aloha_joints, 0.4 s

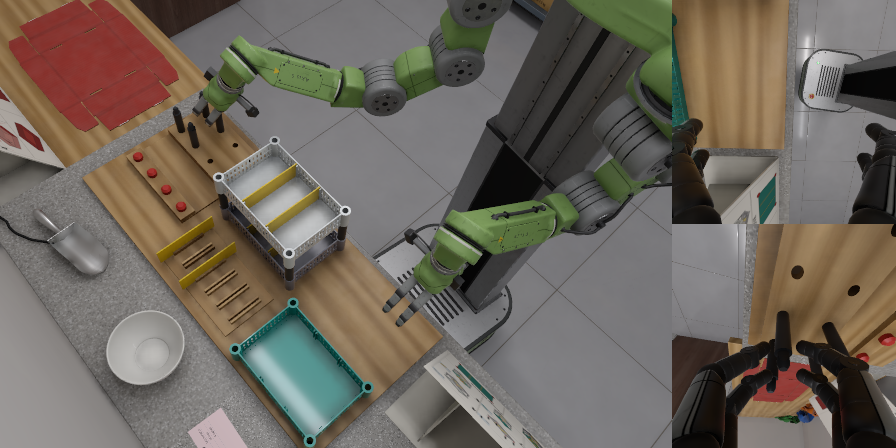R joints 30 -2 45 71 129 111 87, 497 -519 110, 18 -41 -89, 91 41 0, 27, tips 18 -22 146, 18 22 146, -18 22 146, -18 -22 146. L joints -10 -52 89 76 62 -146 77, 370 128 132, 1 -7 -100, -99 -12 0, 126, tips 18 91 134, 18 -92 135, -18 -91 135, -18 92 135. Torso joints 838. Base. Camera 822 337 1184, -32 -36 -88, -82 57 6
[-0.179, -0.914, 1.556, 1.327, 1.088, -2.543, 1.342, 1.00, 0.018, 0.091, 0.134, 0.018, -0.092, 0.135, -0.018, -0.091, 0.135, -0.018, 0.092, 0.135, 0.532, -0.041, 0.787, 1.233, 2.251, 1.929, 1.510, 0.22, 0.018, -0.022, 0.146, 0.018, 0.022, 0.146, -0.018, 0.022, 0.146, -0.018, -0.022, 0.146, 0.838, 0.000, 0.000, 0.000]

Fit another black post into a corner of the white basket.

[-0.179, -0.914, 1.556, 1.327, 1.088, -2.543, 1.342, 1.00, 0.018, 0.092, 0.134, 0.018, -0.092, 0.135, -0.018, -0.091, 0.135, -0.018, 0.092, 0.135, 0.533, -0.044, 0.788, 1.236, 2.251, 1.930, 1.508, 0.12, 0.018, -0.015, 0.146, 0.018, 0.014, 0.146, -0.018, 0.015, 0.146, -0.018, -0.014, 0.146, 0.838, 0.000, 0.000, 0.000]
